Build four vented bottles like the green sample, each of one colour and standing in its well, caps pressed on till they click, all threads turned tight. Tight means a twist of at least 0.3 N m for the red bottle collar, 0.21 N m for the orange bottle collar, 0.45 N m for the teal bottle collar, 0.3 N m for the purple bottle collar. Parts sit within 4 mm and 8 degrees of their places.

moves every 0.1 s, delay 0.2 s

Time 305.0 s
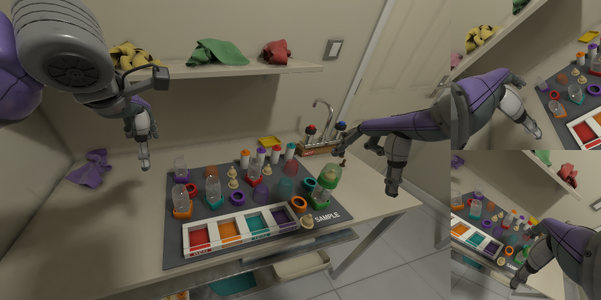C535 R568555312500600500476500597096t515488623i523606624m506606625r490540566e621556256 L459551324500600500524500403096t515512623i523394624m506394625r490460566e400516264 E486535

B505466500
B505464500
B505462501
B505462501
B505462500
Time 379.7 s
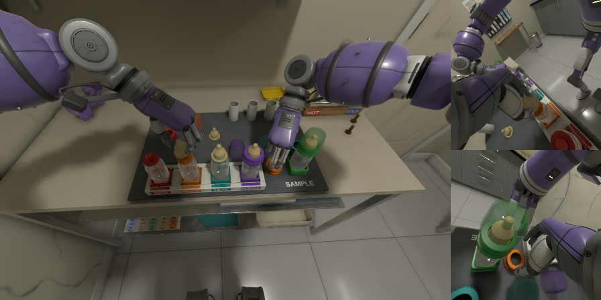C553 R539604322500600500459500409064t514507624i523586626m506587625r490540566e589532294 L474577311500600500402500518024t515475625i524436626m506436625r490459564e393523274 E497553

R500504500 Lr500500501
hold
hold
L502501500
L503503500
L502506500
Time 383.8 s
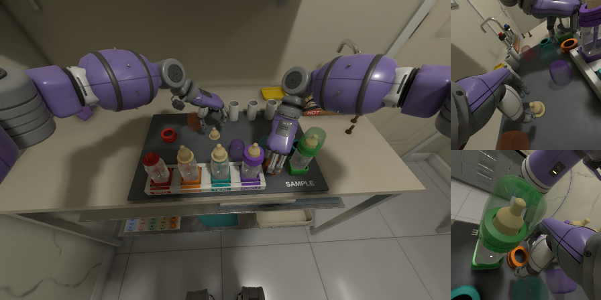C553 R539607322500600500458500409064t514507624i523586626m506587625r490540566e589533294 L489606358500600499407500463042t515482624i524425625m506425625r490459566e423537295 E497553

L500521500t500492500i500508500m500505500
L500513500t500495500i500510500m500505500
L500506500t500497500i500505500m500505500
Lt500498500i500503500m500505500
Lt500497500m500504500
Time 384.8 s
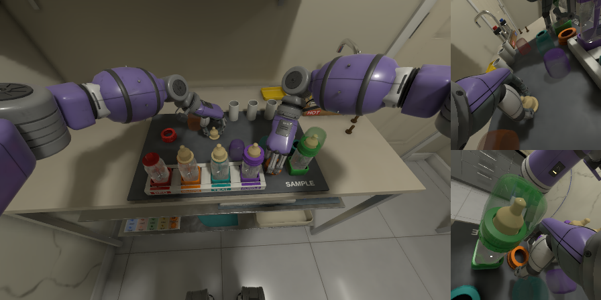C553 R539607322500600500458500409064t514507624i523586626m506587625r490540566e589533294 L489611357500600500407500463024t515474624i524435625m506434625r490459564e424540295 E497553

L474464467m500511496r500500497
L469461461500500500500t502482495i499510497m500509497
L467460458t502484496i499509498r500500497e454469467
L466461457t502487496i500507498m500506498
L466463456t501490498i500505499m500505499r500499497
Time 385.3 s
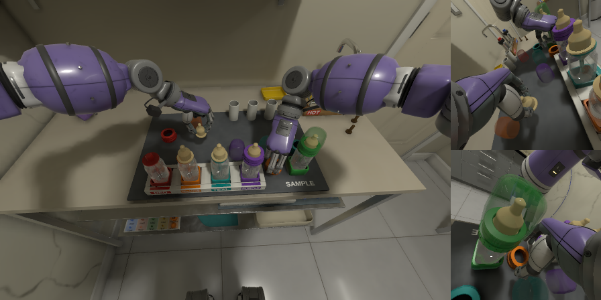C553 R539607322500600500458500409064t514507624i523586626m506587625r490540566e589533294 L476593341500600501407500463020t515471624i523437625m506436624r490459560e402526283 E497553

L465466455t501493498i500504499m500503499
L465468456t501495499i499503499m500502499r500499498
L466471457t501497499i499502499m500501499r500499499
L471481462t501498500i500501500m500501500r500499500
L477492470r500500502
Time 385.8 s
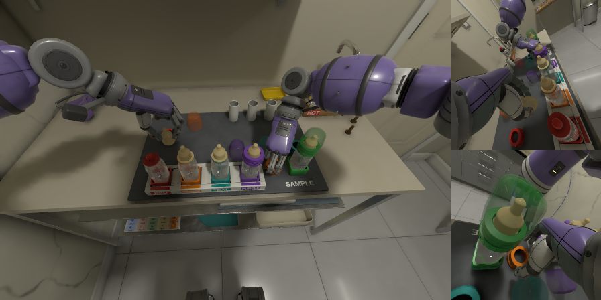C553 R539607322500600500458500409064t514507624i523586626m506587625r490540566e589533294 L459577318500600501407501463021t515472624i523436625m507436625r490458556e383520260 E497553

L486503482t501494498i500503499m500503499
L493508492t500494499i499503499r499500500
L498507498i499504499r500500499
Lt501493498i499505499m499504499
L500501500t501492498
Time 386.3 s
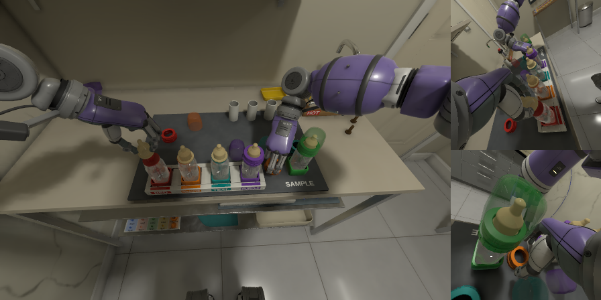C553 R539607322500600500458500409064t514507624i523586626m506587625r490540566e589533294 L452577310500600500407500463022t515473624i524436625m507436625r490458557e378523249 E497553

Lt501493498i500504499
Lt501494499m500503499
hold
R500503500 L500502500i499503499
R500508500 L501506500t501494499i499503500m500502500r500500501
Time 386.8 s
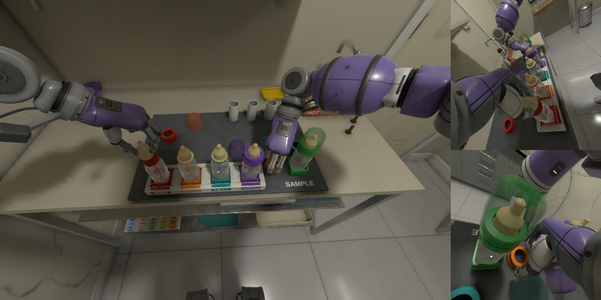C553 R539607322500600500458500409064t514507624i523586626m506587625r490540566e589533294 L452577310500600500407500463022t515473624i524437625m506436625r490458557e378523249 E497553

R499512500 L501510500t501495499i499502500e500498502
R499514500 L501512500r500500502
R500513500t501506500i500495500m500494500 L500511500t500497499m500502499
R500508500t501512500i500489500m500489500 L500508499i500502499m500501499r500501502
R500504500t500512500i500489500m500489500 L500505500500499500500t500499500i500501500m500501500r500500501
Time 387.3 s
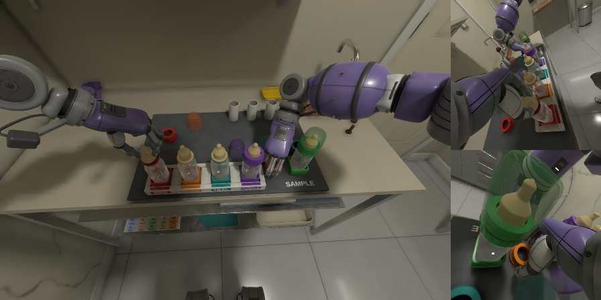C553 R539612322500600500458500409062t515508624i523585626m506585626r490540566e588536294 L452581310500600500407500463022t515473624i523436626m506436626r490458559e379522250 E497553

Rt500507499i500497499m500497499 L500502500500498500500t500499500i500499500m500500501r500500499
Rt501517497i499494499m500493498r500500497 L500501500500498500500t501500500i500499500m500499500
Rt502528494i499489498m500488496 Lt500501500i500498500m500498500
R500495500t502528493i499486498m500486496r500500497e500494501 Lt500502500i500498500m500498500
R500486500t502528492i499484497m500483495r500500497 L500500500500499500500t500503500i500497500m500497500
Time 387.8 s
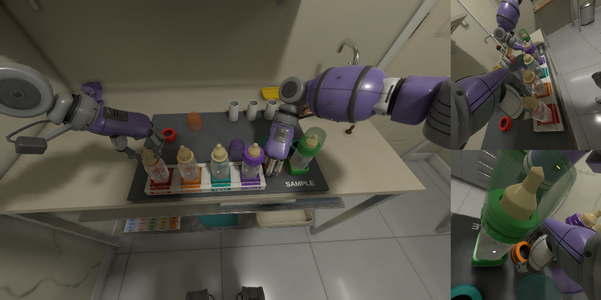C553 R539613322500600500458500409044t515518624i523578625m506578625r490540563e587537295 L452583309500600500408500461026t515475624i524434626m506434626r490458558e378523250 E497553

R500469500 Lt500507500i500492500m500491499r500501503
R500451500t502527493m500484496r500500497 L500500500500498500500t500505500m500493499r500501505
R500438500t502526494i498486498r500501497e508468496 L500495500i500496500m500496500r500501505
R499433500t502524495i498487498m500486497 L500486500t500506500i500494500m500494500r500501504
R498433500t502521495i498489498m500489497r500501498 L499482504t500511500i500489500m500489500
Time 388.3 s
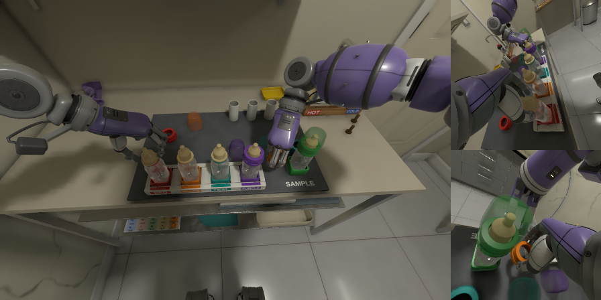C553 R539595322500600501458501409043t515518624i524576625m506577625r490541559e591527293 L452582309500600500409500459040t515481624i524426626m506426625r490459563e378523249 E497553

R495434499499498500500t502519496i499491499m500490498r500501498e498473499 L499485512500499500500t500510500i500489500m500489500r500500502
R483447497499492500500t502517497i499492499m500492498e486474506 L497496527500497500500
R464462495499483500500t501516497r500501499 L494510544500496500500t500503500
R447480492500476499500m500491498 L492523557500495500500e518502537
R436492490500471499500t501518497 L492530561500494500500e522504540
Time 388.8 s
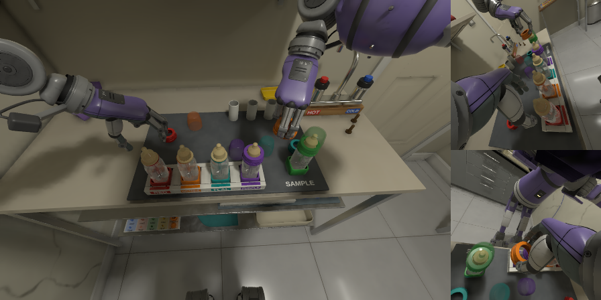C553 R532565321500600500469500405044t516517624i524577625m506577625r490542556e586513295 L451578320500600500410500456063t515492624i524414626m506414626r490460566e381521256 E497553

R432499489500469500500t501520496i499490498m500490497 L492534561501493500500
R431502488499468500500 L492539558501494501500
R433501488499469500500e424501510 L493539550501494501500
R433500488500469500500t501521496e421500501 L495539539501495500500e524522526
R438502488500472501500m500490498e426502494 L496534524501496500500
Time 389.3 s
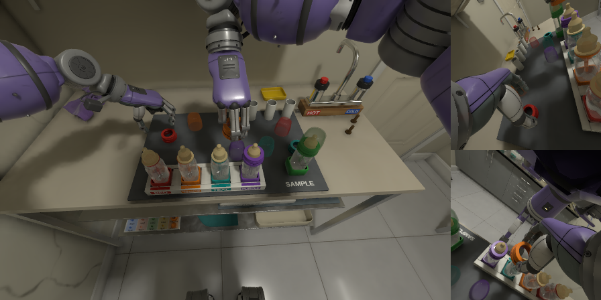C553 R498564315501600500523499403044t516517624i524576625m506577625r490543556e551512304 L447595349500600499415500447064t515493624i524414626m506414626r490460566e394528275 E497553

R446504490500476501500e434504489 L498524512
R461509493500482500500e450506488 L500517503
R478510496501490500500e472505492 L500506501
R492509498501496501500
hold
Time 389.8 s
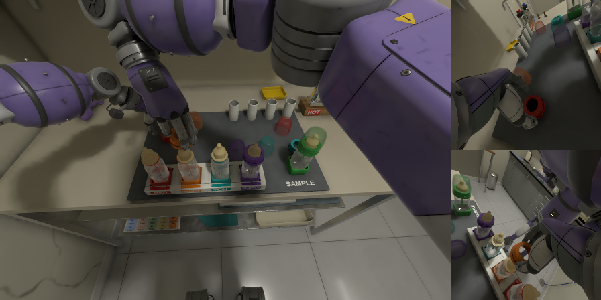C553 R474566311501600500557499418044t516517624i524576625m506577625r490543556e522514300 L447606356500600500417500444064t515493624i524414626m506414626r490460566e399534280 E497553

hold
hold
L500500499
R500500500
hold
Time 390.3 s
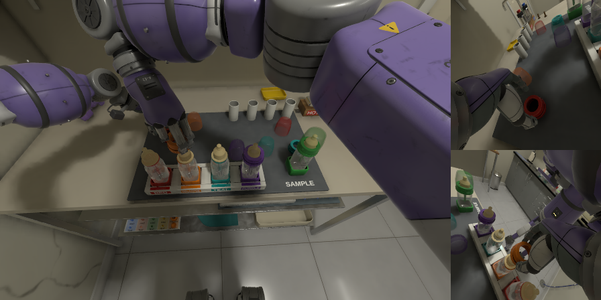C553 R474568311500600500558500418044t516517624i524576625m506577625r490543556e522515300 L447607356500600500417500444064t515493624i524414626m506414626r490460566e399535280 E497553

R500505501
R500515502e499513502
R500523502e499521503
R500527501e500519502
R500525500
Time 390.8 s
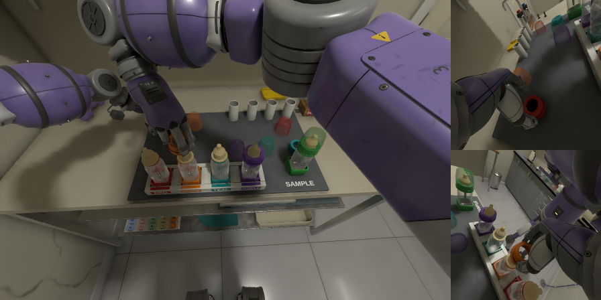C553 R474573311500600500558500418044t516517624i524576625m506577625r490543556e521520301 L447607356500600500417500444064t515493624i524414626m506414626r490460566e399535280 E497553

R500522500
R500519499
R500515500
R500510500500508500500e504513502
R500506500500523500500
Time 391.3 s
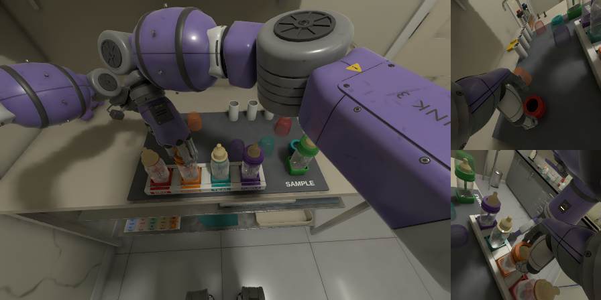C553 R474584311500600500558500418044t516518624i524576625m506577625r490543556e521526301 L447607356500600500417500444064t515493624i524414626m506414626r490460566e399534280 E497553

R500502500500538500500
R500502500500549500500
R500502500500555500500e547505510
R501502500500557500500
R501502500500556500500e556499504
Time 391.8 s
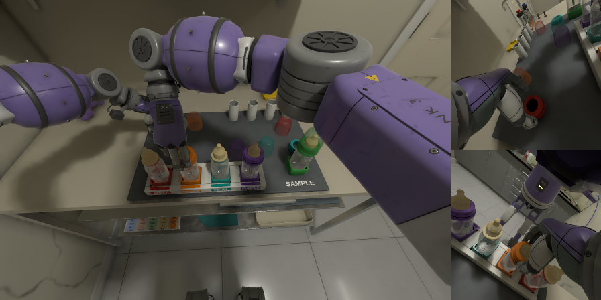C553 R474585311501600500495501400044t515518624i524576625m506577625r490543556e535530305 L447607356500600500417500444064t515493624i524414626m506414626r490460566e399534280 E497553

R500502500500557501500
R500502500500557501500t503522495m500489497e555490496
R501502500500558501500
R501502500500554501500e536474493
R500502500500546501500i498490498
